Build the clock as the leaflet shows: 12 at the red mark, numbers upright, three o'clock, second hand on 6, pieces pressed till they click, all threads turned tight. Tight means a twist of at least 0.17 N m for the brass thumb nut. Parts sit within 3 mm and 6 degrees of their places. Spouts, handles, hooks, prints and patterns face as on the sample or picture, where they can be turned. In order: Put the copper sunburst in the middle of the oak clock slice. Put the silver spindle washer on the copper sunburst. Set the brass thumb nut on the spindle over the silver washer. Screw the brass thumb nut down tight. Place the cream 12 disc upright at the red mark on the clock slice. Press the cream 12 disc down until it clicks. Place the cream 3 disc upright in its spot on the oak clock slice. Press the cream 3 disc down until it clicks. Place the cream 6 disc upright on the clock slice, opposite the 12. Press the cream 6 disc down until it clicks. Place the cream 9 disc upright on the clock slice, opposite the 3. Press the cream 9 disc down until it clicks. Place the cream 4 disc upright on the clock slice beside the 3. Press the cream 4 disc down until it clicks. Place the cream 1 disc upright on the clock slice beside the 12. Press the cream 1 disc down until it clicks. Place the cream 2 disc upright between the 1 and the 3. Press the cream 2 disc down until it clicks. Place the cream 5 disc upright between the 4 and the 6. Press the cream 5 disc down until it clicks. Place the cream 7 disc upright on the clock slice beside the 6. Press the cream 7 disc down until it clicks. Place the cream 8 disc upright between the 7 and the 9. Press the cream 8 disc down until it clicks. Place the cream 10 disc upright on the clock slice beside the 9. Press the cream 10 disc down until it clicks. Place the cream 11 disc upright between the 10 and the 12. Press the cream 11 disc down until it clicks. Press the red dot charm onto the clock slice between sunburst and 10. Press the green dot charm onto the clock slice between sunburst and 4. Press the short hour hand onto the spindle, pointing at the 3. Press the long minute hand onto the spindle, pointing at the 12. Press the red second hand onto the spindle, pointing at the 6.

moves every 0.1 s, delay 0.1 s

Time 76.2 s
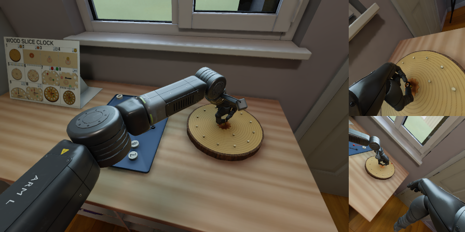C541 R594530273500600500504500600096t515488623i521606624m504606625r487607622l472604602e633542220 L543608361500600500421500439006t518468607i518440608m507455563r490457556l478458551e460562301 E503529

L499500499500500500500
hold
hold
hold
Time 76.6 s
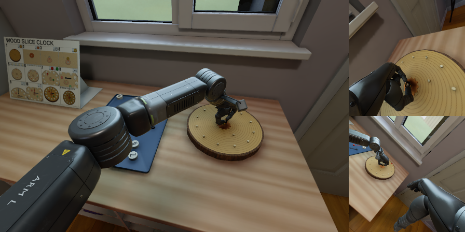C541 R594530273500600500504500600096t515488623i521606624m504606625r487607622l472604602e633542220 L543609361500600500421500439006t518468607i518440608m507455563r490457556l478458551e461563301 E503529

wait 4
L498499500
L498500500
L499502499
L499503499
L499503499
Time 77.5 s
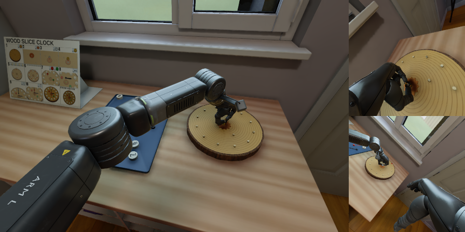C541 R594530273500600500504500600096t515488623i521606624m504606625r487607622l472604602e633542220 L543609361500600500421500439006t518468607i518440608m507455563r490457556l478458551e460563301 E503529

L499504499
L499504498
L499503498
L499502499
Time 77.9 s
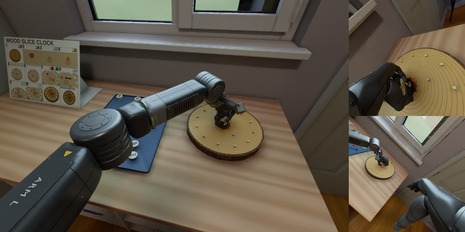C541 R594530273500600500504500600096t515488623i521606624m504606625r487607622l472604602e633542220 L543612361500600500421500439006t518468607i518440608m507455563r490457556l478458551e460564301 E503529

hold
hold
hold
hold
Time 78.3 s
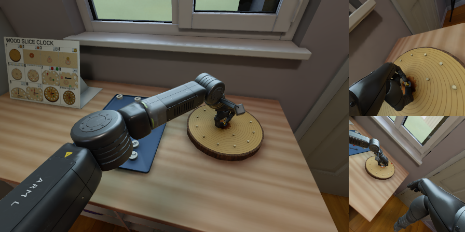C541 R594530273500600500504500600096t515488623i521606624m504606625r487607622l472604602e633542220 L543612361500600500421500439006t518468607i518440608m507455563r490457556l478458551e461565301 E503529

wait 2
Lt499499499i500503499
L499498499t501500500i500501500
L499497499t500501500i500499500
Lt500502500i500498500
Lt500503500i500497500
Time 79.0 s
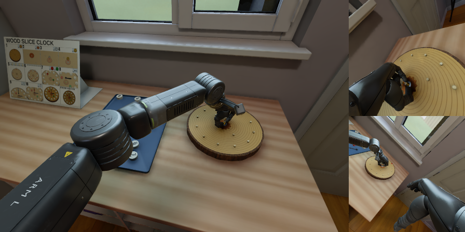C541 R594530273500600500504500600096t515488623i521606624m504606625r487607622l472604602e633542220 L543612361500600500421500439006t518469607i518440608m507455563r490457556l478458551e461565301 E503529

Lt499506500i499493500m500501505r500501502l500501501
Lt499504500m500501506r500502506l501502505
Lm500500506r500501505l500502504
Lm500500506r500501503l501502506
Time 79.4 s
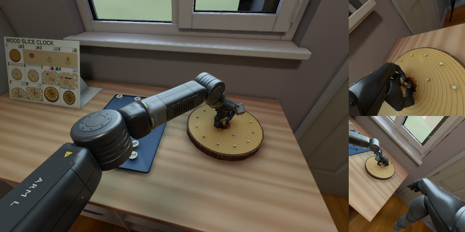C541 R594530273500600500504500600096t515488623i521606624m504606625r487607622l472604602e633542220 L543612361500600500421500439015t517474607i517433608m507456568r490459559l478460553e461564301 E503529

L499497499t500503500i500496500m500501505r500502504
L499496499m500501504l501500504
L499490499r500501503l500500502
L499482498r500500502
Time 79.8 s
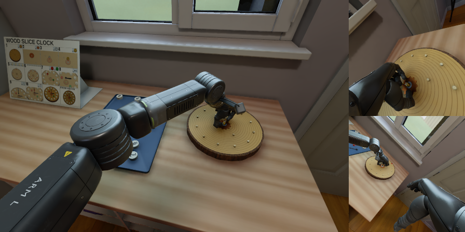C541 R594530273500600500504500600096t515488623i521606624m504606625r487607622l472604602e633542220 L543611361500600500421500439019t517477607i517430608m507456573r490461564l479461559e461564301 E503529

L492473498l500500501
L480469497500498500500r500499501
L463472496500497500500r500499501e459485507
L446482494500495499500e441489507
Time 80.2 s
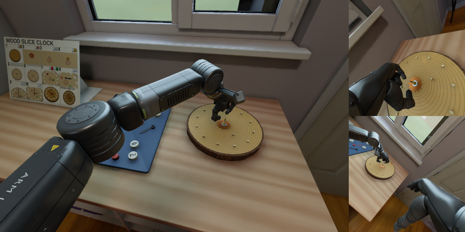C541 R594530273500600500504500600096t515488623i521606624m504606625r487607622l472604602e633542220 L538601361500600500422500438019t517477607i517429608m507456574r490460565l479461560e456560302 E503529

L435491493500494499500e433495502
L430495492500494500500e432499496
L431496491499495500500e437500491
L430499492499494500500e439502487
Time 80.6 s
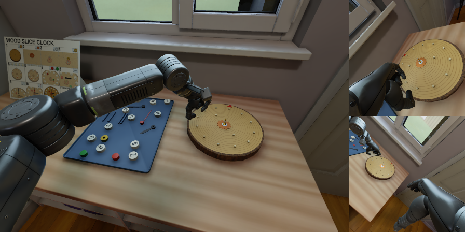C541 R594530273500600501504499600096t515488623i521606624m504606625r487607622l472604602e633542220 L513597358500600501427501432020t517477607i517429608m507456574r490460566l479461560e430557303 E503529

L431500493499494500500e443503482
L431502492499494501500e445503478
L430503492500495501500e447503474
L431505492500495500500e451505471
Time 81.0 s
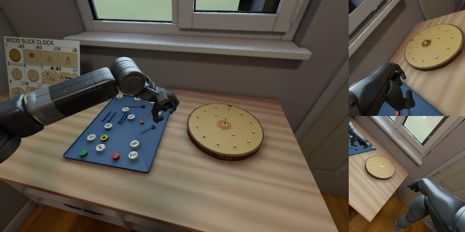C541 R594529273500600500504500600096t515488623i521606624m504606625r487607622l472604602e633542220 L485597354500600500433500426020t517477607i517429608m507456574r490460566l479461560e405557295 E503529

L431505493500494500500e454505468
L433507492499494500500e458505466
L433510492499494500500e462505465
L433512493500494500500e466505464
